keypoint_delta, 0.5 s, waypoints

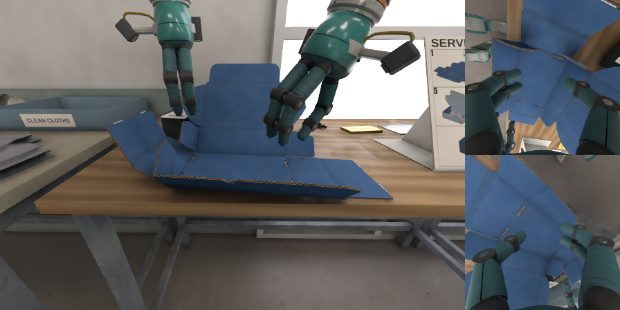R 94 87 262, -31 95 2, -74 -23 -63, 55, tips 0 -36 145, 12 36 146, -12 36 146. L -86 60 340, 5 100 -1, -17 2 98, 65, tips 0 42 141, 12 -40 141, -12 -40 141. Base. Head -1 26. Camera 199, 0 44 90, 100 0 0

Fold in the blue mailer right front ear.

R561524464435490452434444564t500504501i500497500m500497500 L538553499515500519465502486t500507504i500492506m500492506 B500500500
